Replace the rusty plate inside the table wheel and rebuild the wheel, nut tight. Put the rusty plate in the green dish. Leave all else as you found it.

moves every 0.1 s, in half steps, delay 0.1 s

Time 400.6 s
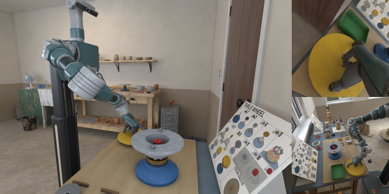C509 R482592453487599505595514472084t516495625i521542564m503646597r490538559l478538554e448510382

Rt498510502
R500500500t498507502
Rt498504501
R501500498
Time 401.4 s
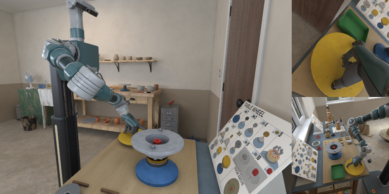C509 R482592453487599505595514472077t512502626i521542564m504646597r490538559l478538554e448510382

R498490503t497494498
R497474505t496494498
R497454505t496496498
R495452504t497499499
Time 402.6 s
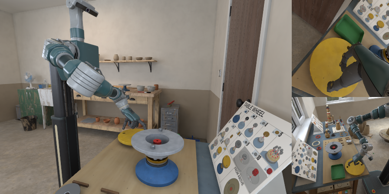C509 R482583453487599505595514472068t519492625i520538597m503613613r490538560l479538555e448507380

Ri496556515m503450464l501500502
Ri496532497r500501503
Rm500497493l500500501
Rm500498495r500501501
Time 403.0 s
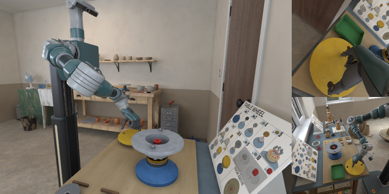C509 R482583453487599505595514472070t515488623i516602625m506545579r490539565l479538557e448507380

Rm500499496
Rl500501501
hold
R500496500500502500500t500508502i500498501l500501501
R505482489498512499500t500514502i500492501
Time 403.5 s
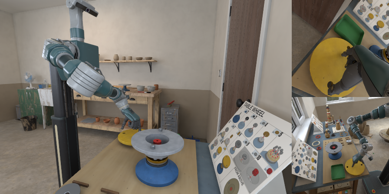C509 R482583453487599505595514472070t515488623i516602625m506544574r490540566l479539559e448507380

R511464471498526496500t500517501i500488500
R521442452494542494500t500512500i500489500
R527426437493554493500t500510500i500490500e495470481
R530416429491560495500t500512500i500488500e499464483
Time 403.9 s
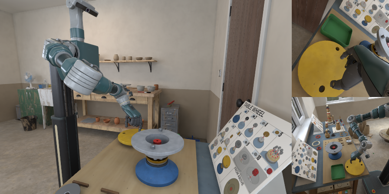C509 R485575446491599505587511452046t515506624i516589626m506544574r490540566l478539559e447505378

R531416427491564495500t500513500i500489500e499464483
R532418426491566495500i500490500e498470487
R534420422490568494500t500509499i500490499m500500499e505458489
R537432417491570495500t500498500i500498500m500499500e512432491
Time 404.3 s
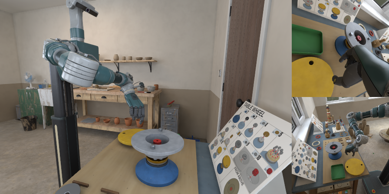C509 R492558430496600504557505418026t515519624i516576626m506544574r490540566l478539559e447498375

R540448409493576496500t500499500i500497500m500500501e518408494
R543468404495580497500t500499500i499501500m500500501e516416501
R541486403496580500500e515438507
R541500403496580500500e514470511
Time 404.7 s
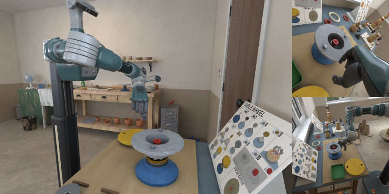C509 R500549411500600501508501400024t515519624i515573625m506543575r490540566l478539559e449483374

R541508403498580499500e509498508
R540512405498578499500e510518514
R540512409498574499500e516526519
R532508426498562499500e523518524
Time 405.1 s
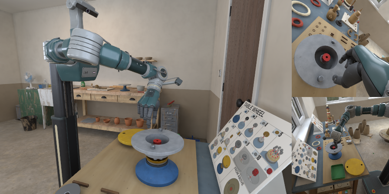C509 R509551391500600500454500411024t515520624i515573625m506543575r490540566l478539559e451481375

R522510445498546499500
R512500470498524499500
hold
hold
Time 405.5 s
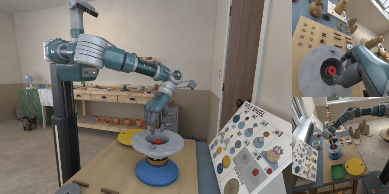C509 R513552381500600500431500428024t515520624i515573625m506543575r490540566l478539559e454483379

hold
hold
R501524503
R498548503
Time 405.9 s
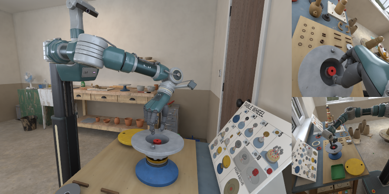C509 R513552381500600500431500427024t515520624i515573625m506543575r490540566l478539559e454483379

R497560505
R498550503
R498530503500502500500
hold
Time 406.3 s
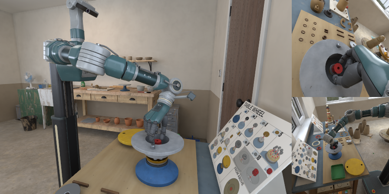C509 R513564381500600500431500427024t515520624i515573625m506543575r490540566l478539559e455489381

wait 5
R498498503
hold
hold
hold
R496498502498498499500t500505500i500495500
R496498502500494500500t499510500i500490500
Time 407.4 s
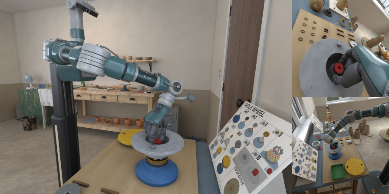C509 R513564381500600500431500428024t515520624i515573625m506543575r490540566l478539559e455490381

R497498501500490500500t500509499i501491499m500500499r500500499
R499498502500482500500t502522494i503478493m500500497r500500497l501500498
R499500502500462500500t504534486i506466485e490486486
R499498502500440500500t505537483i507464482m500500497r500500497l501500497
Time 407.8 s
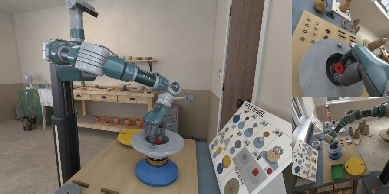C509 R513564381500600500436500423014t515527624i515567625m506543574r490540565l479539559e455489380

R499498502500416500500t504539482i507462481m500500497r500500497
R499498502500400500500m500500497l501500498e456472454
R499498502502390501500m500500497r500500497l500501498
R499500502502390501500t504537483i506462482m500500497l500500498e439468446
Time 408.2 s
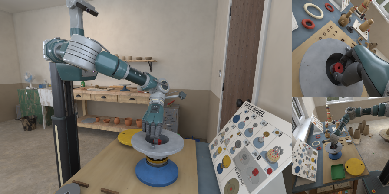C509 R513564381500600500485500401012t515528624i516567625m506544570r490540561l479539556e448484373

R499500502502390501500t504536484i506463483m500500497r500501497l500500498
R499500502502390501500t505535484i506464483m500500497r500501497l500501498e426476452
R501500503502388501500t504534485i505465484m500500497l500501498
R498502503502390501500t504534486i506466485r500501498
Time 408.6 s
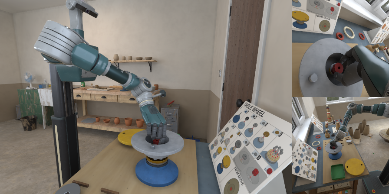C509 R513564381499600500558500419012t515528624i515567625m506544566r490541558l479540553e435479362

R497500505503396499500t503533486i506467485m500501498l500501499e442482471
R497502505504404500500t503532487i505467486r499501499
R497502505502420501500
R497500505502442501500e507470504
